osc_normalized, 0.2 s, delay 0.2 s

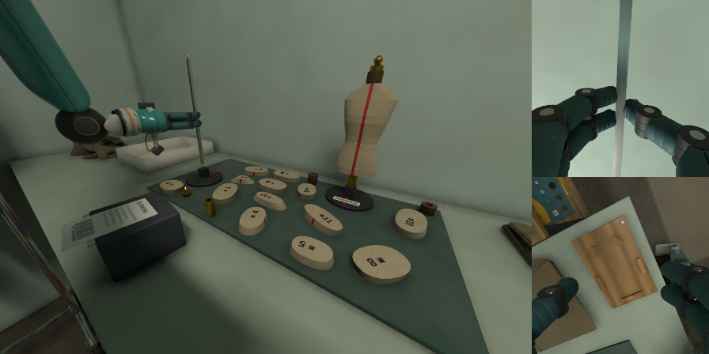R 363 -398 1091, 0 0 -100, -100 8 0, 72, tips 0 -46 146, 12 44 146, -12 44 146. L 337 623 1004, 97 23 -2, -23 97 1, 1, tips 0 10 145, 12 -9 146, -12 -9 146. Base. Head 52 24. Camera 165 73 1056, 57 72 -40, 78 -62 0

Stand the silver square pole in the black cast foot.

[0.000, 0.000, 0.000, 0.000, 0.000, 0.000, -0.15, 0.000, 0.000, 0.000, 0.000, 0.000, 0.000, 0.000, 0.000, 0.000, -0.002, 0.001, -0.029, -0.008, -0.011, 0.060, 1.00, 0.000, 0.000, 0.000, 0.000, 0.000, 0.000, 0.000, 0.000, 0.000, 0.000, 0.000, 0.000, 0.000, 0.000]
